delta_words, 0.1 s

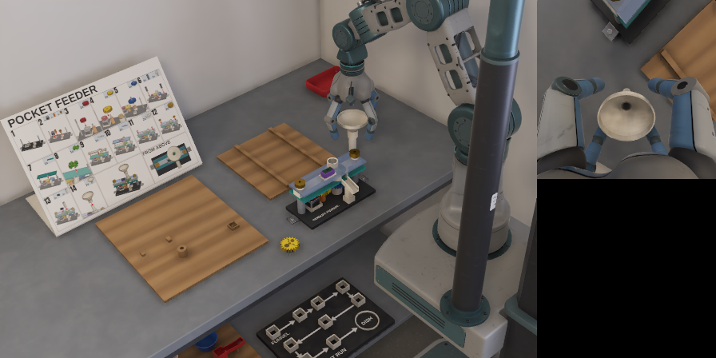R 137 1067 1545, 0 100 0, -61 0 80, 100, tips 0 -59 157, 59 0 158, 0 60 158, -59 0 157. Base. Camera 1148, -5 62 78, 100 8 0

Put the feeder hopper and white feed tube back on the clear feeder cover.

R down 26 tipaway 0 close 23t500512500i488500500m500488500r512500500
